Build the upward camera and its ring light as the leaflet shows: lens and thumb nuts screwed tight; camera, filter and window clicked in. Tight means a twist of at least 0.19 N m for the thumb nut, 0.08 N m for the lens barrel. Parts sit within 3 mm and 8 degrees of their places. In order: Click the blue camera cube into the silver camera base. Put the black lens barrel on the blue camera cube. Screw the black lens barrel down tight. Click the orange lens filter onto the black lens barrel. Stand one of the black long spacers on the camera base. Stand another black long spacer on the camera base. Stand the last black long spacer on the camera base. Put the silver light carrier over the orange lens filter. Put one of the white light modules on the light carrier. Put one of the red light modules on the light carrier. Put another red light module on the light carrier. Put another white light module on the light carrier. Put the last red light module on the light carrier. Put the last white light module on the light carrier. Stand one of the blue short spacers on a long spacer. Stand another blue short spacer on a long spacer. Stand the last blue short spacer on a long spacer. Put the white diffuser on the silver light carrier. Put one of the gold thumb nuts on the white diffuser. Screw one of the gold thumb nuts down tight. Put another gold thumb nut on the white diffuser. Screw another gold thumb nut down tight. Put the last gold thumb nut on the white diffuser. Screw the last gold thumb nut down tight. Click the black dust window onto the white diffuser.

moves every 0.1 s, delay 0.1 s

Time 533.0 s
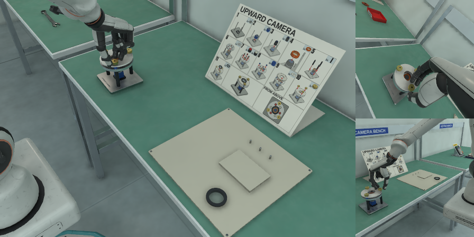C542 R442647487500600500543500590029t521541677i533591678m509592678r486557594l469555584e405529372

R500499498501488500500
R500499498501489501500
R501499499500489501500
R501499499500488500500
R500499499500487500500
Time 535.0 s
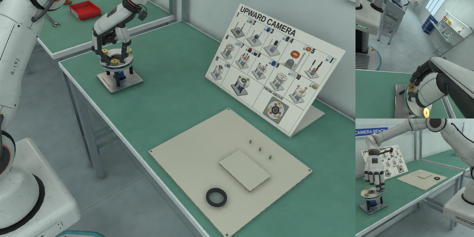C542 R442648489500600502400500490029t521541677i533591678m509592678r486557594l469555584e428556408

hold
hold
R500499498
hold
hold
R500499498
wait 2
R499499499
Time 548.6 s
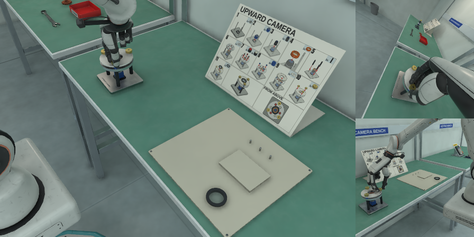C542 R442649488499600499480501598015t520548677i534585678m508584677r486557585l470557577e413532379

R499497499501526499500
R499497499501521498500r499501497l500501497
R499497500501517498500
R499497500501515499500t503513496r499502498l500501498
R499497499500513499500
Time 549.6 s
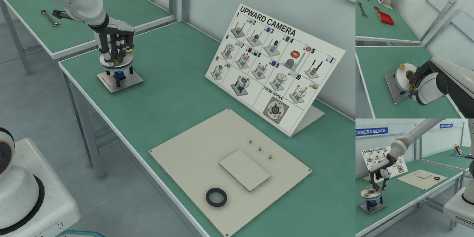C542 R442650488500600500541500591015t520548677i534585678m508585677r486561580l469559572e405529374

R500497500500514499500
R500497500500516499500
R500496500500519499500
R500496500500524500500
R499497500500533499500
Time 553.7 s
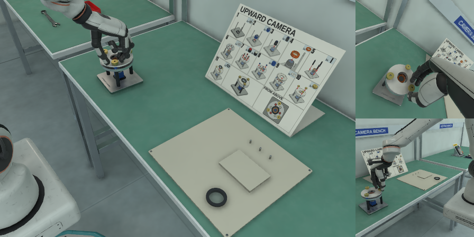C542 R441648488500600498578501563029t521541677i534592678m508591677r486557594l470556585e403530377

R502498499502475501500
R501498499502480500500
R501498499501483500500
R500499498501486501500
R501499498501488501500
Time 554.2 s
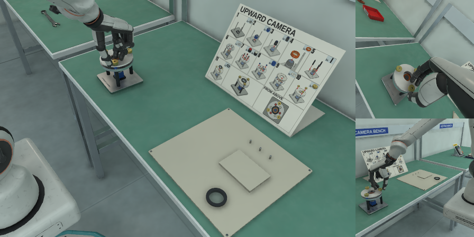C542 R441648488501600499545500589029t521541677i534592678m508591677r486557594l470556585e405529373

R501499498501489500500
R501498499501489500500
R500499499500489501500
R500499499500489501500
R500499499500487501500
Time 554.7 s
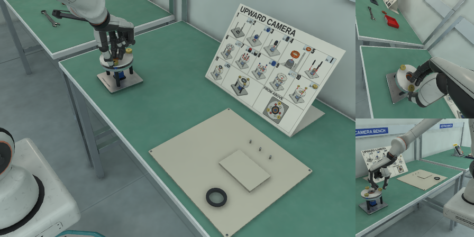C542 R442648488501600500524500597029t521541677i534592678m508591677r486557594l470556585e407530373

R500499499500486501500
R501499500500483501500
R500498499501480501500
R501499499501477501500
R501499498500474500500
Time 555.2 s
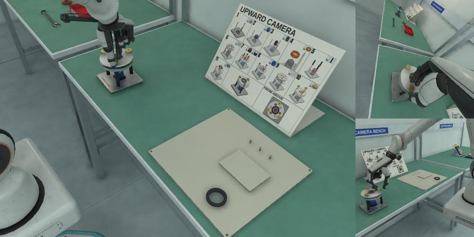C542 R441647488501600500492500600029t521541677i534592678m508591677r486557594l470556585e411531377

R501500498500468501500
R502500498500462501500
R502500499499457501500
R501500499498453501500
R501501499498451501500
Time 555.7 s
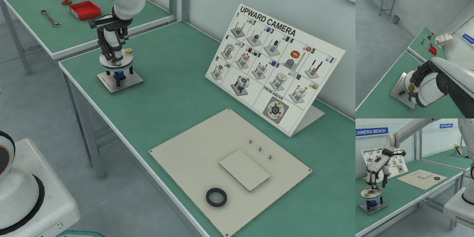C542 R442647488502600501429500570029t521541677i534592678m508591677r486557594l470556585e422540391

R501503499498452501500
R501504499498453501500
R500505498497458501500
R500504498497474500500
hold
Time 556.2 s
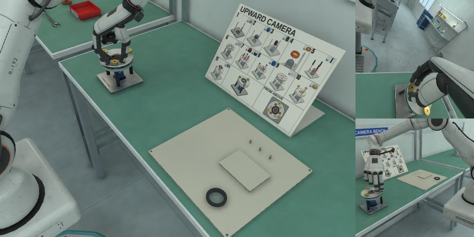C542 R442649489500600502400500493029t521541677i534592678m508591677r486557594l470556585e428556409

R500499498498499500500
hold
hold
hold
R500499498
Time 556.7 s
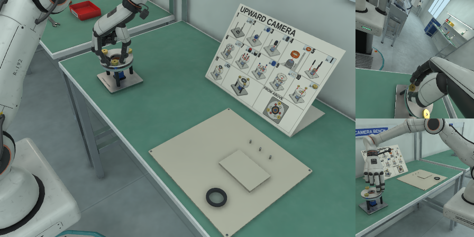C542 R442649489500600500400500490029t521541677i534592678m508591677r486557594l470556585e428557410

Rt500506500i500495500m501496501
R500500498
Rt500506500i500494500m500495500
R500499498t500501500i500494500m500494500
R500499498500510499500i500494500m500494500
R500499498500529499500t501504499i500498499m500499499
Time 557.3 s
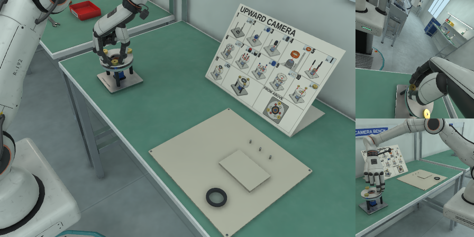C542 R442649488500600500400500492018t521545677i534584679m509585679r486557594l470556585e428555408

R501498498501543500500t501510498i499498499m500498498r500500498l500500498
R502498497502548500500t502515496i499496498m500496497r500500496l500500496
R501498497502549500500t502515496i498494498m499494497r500500496l501500496
R500498497502550499500r500500496l501501496
R499497498502548499500r500500496l501501496
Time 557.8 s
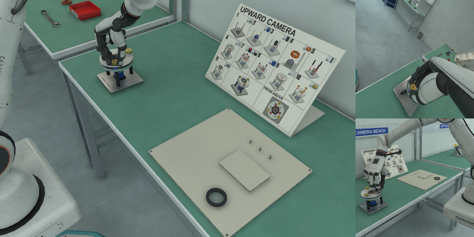C542 R442650488500600498426501568016t520548677i534584678m509585678r486557589l470556581e421539390

R499497498502544499500r500501496
R499497498502538499500t503513496r500501496l500501497
R499497499502533498500r500501496l500501497
R499497499502528498500
R499497499501523498500r499501497l500501497
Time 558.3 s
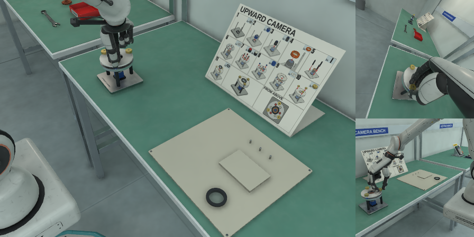C542 R442650488499600499492501600016t521548677i534585678m508585678r486558583l470558575e410531377

R500497499501519498500
R500497499501516498500r499502498l500501498
R500497499501514499500
R500497499500512499500
R500497499500511499500i499493498r500502499
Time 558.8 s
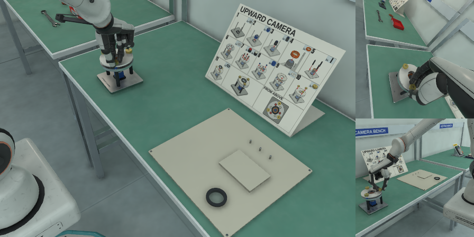C542 R442650488500600500525500597015t521548677i534585678m508585678r486559580l469559572e407530374

R500497499500511499500
R500497499500511500500
R501497499500511500500
R501497499500512499500
R501497499500515499500
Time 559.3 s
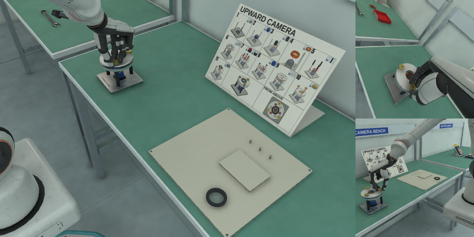C542 R442650488500600500545500589015t521548677i534585678m508585678r486561579l469559572e405530374

R500497499500518499500
R500496499500522499500
R500497499500528500500
R499497499500537500500
R498497499500544499500t501512496i498492497
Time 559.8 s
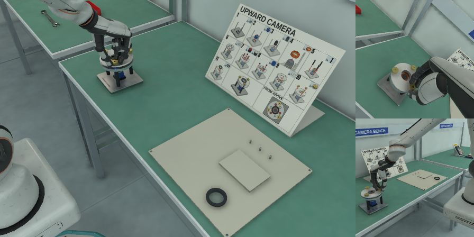C542 R442650488499600500579500562015t522548677i534585679m508584677r486561579l469559572e402531379

R498498499499548499500
R498499499499548499500
R498499499499548500500
R499499500499550500500
R499499500499551501500
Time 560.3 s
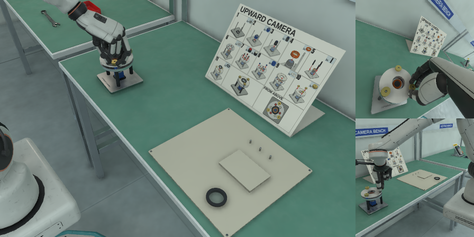C542 R441649488501600502597500475015t521548676i534585678m508585677r486561579l469559572e401542401

R500499499499551501500
R500499499499551501500
R500500499499553502500
R501500498500554502500
R501501497501556502500
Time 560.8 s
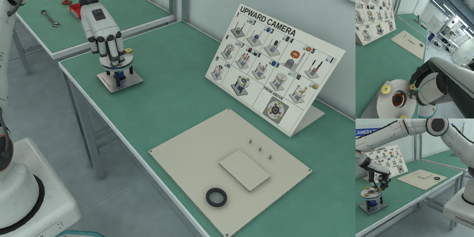C542 R442649489502600500531500405015t521548676i534585678m508584677r486561579l469559572e410563421

R501501497501555502500
R501501497500546502500
R500500497500525503500t501513497m501496499
hold
hold
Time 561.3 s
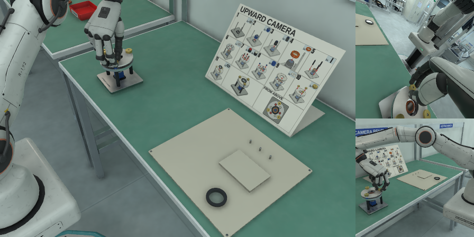C542 R442649489502600499458500409016t520547677i534583678m509584677r486561579l469559572e420571424

hold
R500501497501500501500t502508498i499496499m500498499
R500500497500497501500t500501500i500499500m500499500
R499498498500479501500t500499500i500501500m500501500
R498496499500459501500t500499500i500502500m500502500
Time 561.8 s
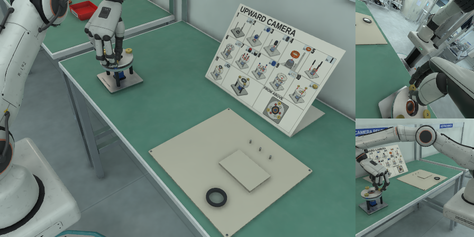C542 R442649488501600500463500407017t519545677i534584678m509585678r486561579l469559572e418570424

R497495499500448500500t500499500i500503500m500502500
R498496500499444499500t500498500i500503500m500502500
R498497499499444499500t501496500i500505500m500505500r500498503l501498503
R497498499499445500500r500499505l500498505
R497498498499448500500i500503500r500496507l501496506
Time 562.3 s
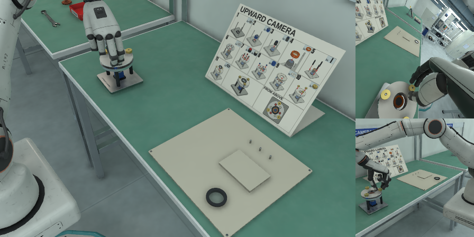C542 R442648489500600500558500418026t520542677i534589678m509590678r486559581l469558574e404553413

R497498497500448499500r500498508l501498507
R498498496500448499500t501500499r500499506l501500505
R498499496500449500500r500501505l500501504
R499499497500451500500r500500503l500500503
R500499497500452500500r500500502
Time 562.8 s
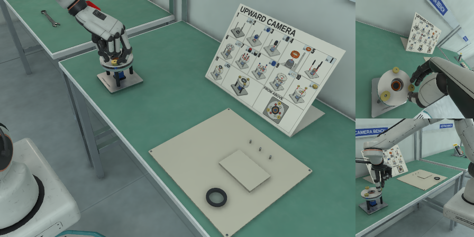C542 R441648488501600499600500503029t521541676i534591678m509591678r486558592l469556583e401535389

R500498497501455501500
R501499497501457501500r500500501
R502499497501463501500
R501499498501470501500
R501499498501475501500
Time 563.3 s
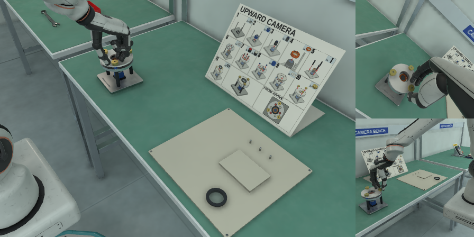C542 R442648488501600498568501573029t521541676i534591678m509591678r486557594l469555584e403530375

R501500498501480501500
R501499498502484501500
R500499498501487501500
R501500498501489501500
R501500498501489501500
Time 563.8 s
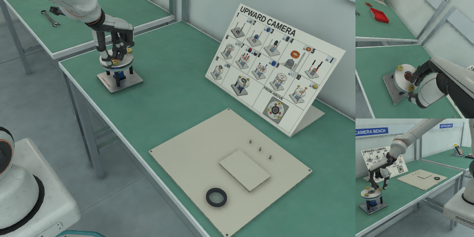C542 R441647488501600499540500592029t521541676i534591678m509591678r486557594l469555584e405529373

R501500498500489501500
R500499499500489501500
R500500499500489501500
R500499499501487501500
R500499499501485500500
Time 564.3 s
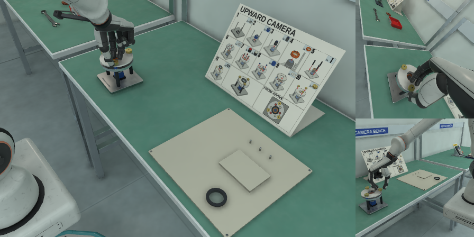C542 R441648488501600499519501598029t521541676i534591678m509591678r486557594l469555584e407530374

R501498499500483500500
R501499499500480501500
R501500499500476501500
R501500498500471501500
R501500498500466501500
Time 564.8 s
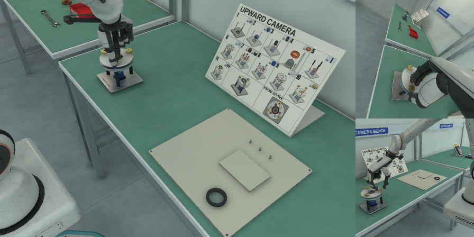C542 R441648488502600500479501598029t521541676i534591678m509591678r486557594l469555584e413532379

R502500498500460501500
R502500499499455502500
R502500499498452502500
R501502499498452501500
R500503499498453501500
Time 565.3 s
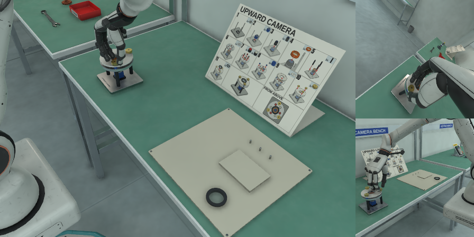C542 R442647488502600502414500551029t521541676i534591678m509591678r486557594l469555584e425544396

R500505498497454501500
R500505498497462500500
R501503499497481500500
hold
hold
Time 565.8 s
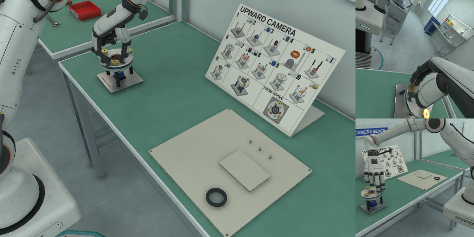C542 R442649489500600501400500490029t521541676i534591678m509591678r486557594l469555584e428556409

hold
hold
R499499498i500499500m500498500
Rt500504500i500496500m500495500
Ri500496500m500495500
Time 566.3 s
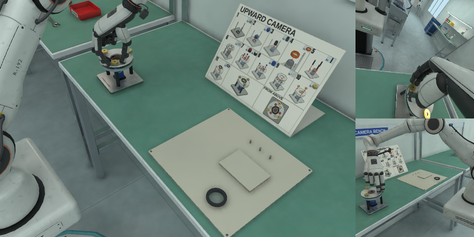C542 R442649488500600500400500491028t521541676i534591678m509590678r486557594l469555584e428557409

R500499498500503500500i500495500m500495500
R500499498500519500500t500503500i500495500m500495500
R500498498501537500500t500498500i500495500m500495500
R501497497501546500500i500495500m500499500
R501498497502548499500t501503500i500499500m500498499
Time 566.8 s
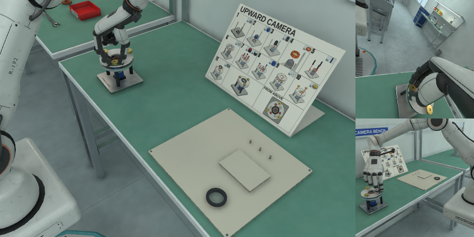C542 R441649488500600498404501528019t521543676i534583678m509584679r486557594l469555584e426547400

R501498498502549499500t501509499i499498499m500495498r500500497l501500497
R501498497502549499500t501513497i499496498m499493497r500500496l501501496
R501498497502545499500i499495498r500500496
R500497497502542498500t501512497i499493498m499491497r500500496l501501496
R499497498502535498500r500500496
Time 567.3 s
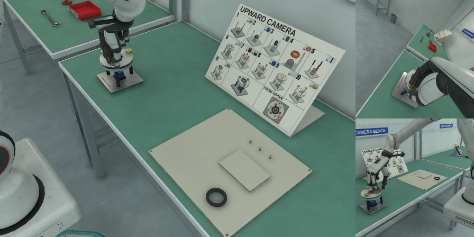C542 R441650488499600498462502592016t522547676i534583678m509585679r486557589l470556580e415534382

R499497498502530498500t500510497m500490496r500501496l501501497
R500498498501525498500r500501496l500501497
R500498498501521498500
R500498498501517499500r499501496l500501497
R500498497501514499500
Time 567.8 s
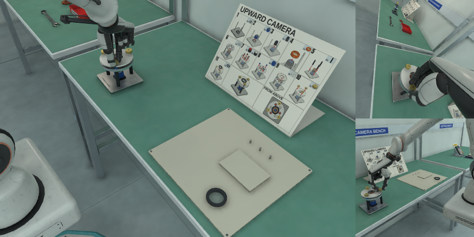C542 R441650488499600500512501599015t521547676i534582678m509585679r486558583l470558575e408530375

R500498497500513499500r499501497l500501498
R500498498500512499500
R500498498500511499500r500502498
R500497497500510499500
R500498497500511499500
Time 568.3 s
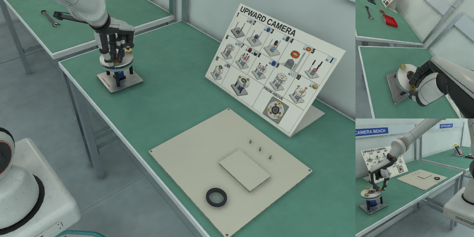C542 R441650488499600500535500594015t521547676i534583678m509585679r486560580l469559573e406530374

R500498498499512499500
R500497498499514499500
R500497498500516499500
R500497497500520499500
R500497498500524500500
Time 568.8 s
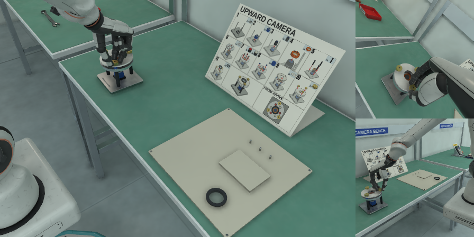C542 R441650488500600500558500581015t521547676i534583678m509585679r486560579l469559573e404530375

R499497498500533499500
R498498497499541499500
R497498498499546499500
R497499498499548499500
R497499498499548499500
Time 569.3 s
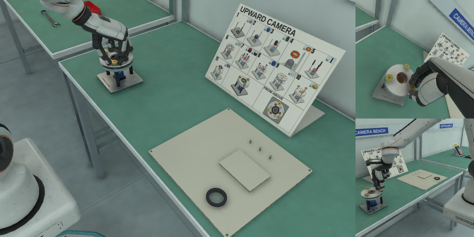C542 R441649488499600501598500522015t522548676i535583678m509585679r486560579l469559573e401535388

R498499499499550499500
R498499500499550500500
R498499500499551501500
R499499500499550501500
R499500500499552501500
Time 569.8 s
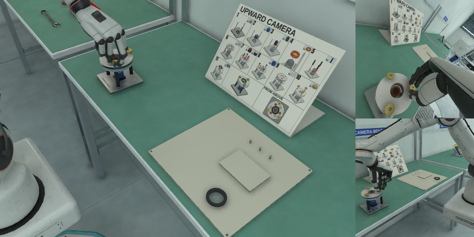C542 R442649488501600501574500433015t522548676i535583678m509585679r486560579l469559573e404552412

R500500499499555501500
R500500498500556501500
R500501498501556501500
R500501498501553502500
R500501498500536502500
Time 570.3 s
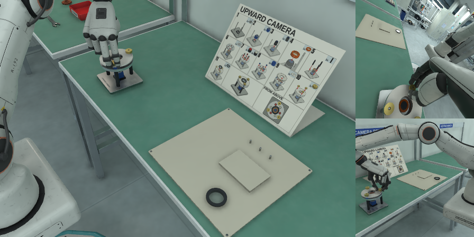C542 R442649488502600500480500402015t521547676i534583678m509584679r486560579l469559573e418570424

R500500498500515502500
hold
R499500499
Rt501509498i498495498m500493497
Rt500504499i499498499m500497499
R499500499500499500500t500499500i501500500m500501500
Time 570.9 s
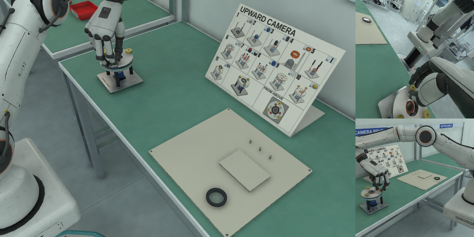C542 R442649488500600500458500409016t521546676i534582678m509584678r486560579l469559573e420571424

R499498499500483500500t500499500i500501500
R499496500500462500500t500498500i500502500m500502500
R498494500500450499500t500498500i500502500m500502500
R498494499500448499500t500496500i500504500m500505500r500500501l500500501
R499496499500449499500i499507499m500506499r500496504l500500504
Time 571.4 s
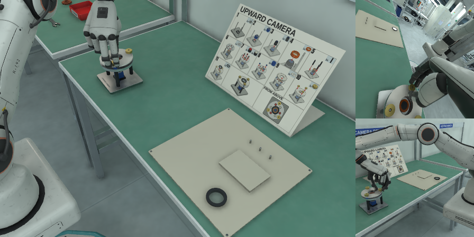C542 R441648489500600500514500401022t521543676i535586678m509587679r486560579l469559573e410562420

R499498499499448499500t500499500m500504499r500497509l500499505
R499500499499450499500i499503500r500499506l501497508
R500500498500453499500r500500504
R500500498501468499500i500499500r500499504l500500502
Rr500499504l500500502
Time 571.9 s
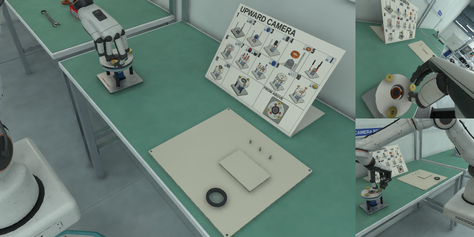C542 R442649488499600499587500451030t521541676i533592678m509592678r486557588l469556582e402545405

hold
R500499499500500499500r500501502l501499503
R500499498r500501502
Rm500499500
Rt500503500i500496500m500495500
